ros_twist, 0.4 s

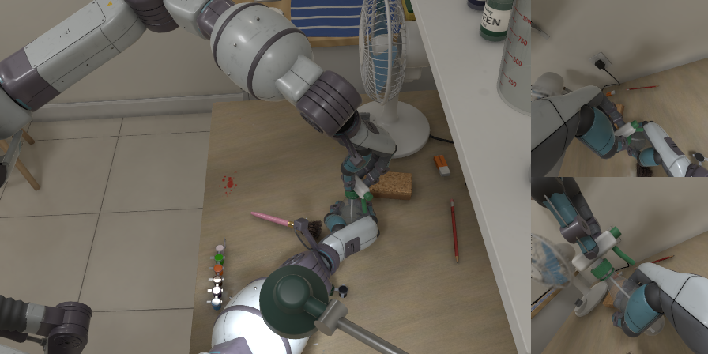R 877 185 60, -5 93 -36, 100 5 -1, 4, tips 21 42 151, 30 68 151, 6 65 153. L 889 140 197, -21 2 -98, -85 -49 17, 15, tips 22 -38 153, 31 -73 155, 5 -74 154. Camera 771 -617 1062, -6 67 -74, 100 0 -7

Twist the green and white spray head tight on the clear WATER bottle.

right_twist: {linear: {x: 0.000, y: 0.000, z: 0.000}, angular: {x: 0.00, y: 0.00, z: 0.00}}
right_gripper: {position: 0.000}
right_thumb: {thumb_x: 0.000, thumb_y: 0.000, thumb_z: 0.000}
right_index: {index_x: 0.000, index_y: 0.000, index_z: 0.000}
right_middle: {middle_x: 0.000, middle_y: 0.000, middle_z: 0.000}
left_twist: {linear: {x: -0.014, y: -0.011, z: -0.001}, angular: {x: 0.03, y: -0.03, z: -1.42}}
left_gripper: {position: 0.000}
left_thumb: {thumb_x: 0.000, thumb_y: 0.000, thumb_z: 0.000}
left_index: {index_x: 0.000, index_y: 0.000, index_z: 0.000}
left_middle: {middle_x: 0.000, middle_y: 0.000, middle_z: 0.000}
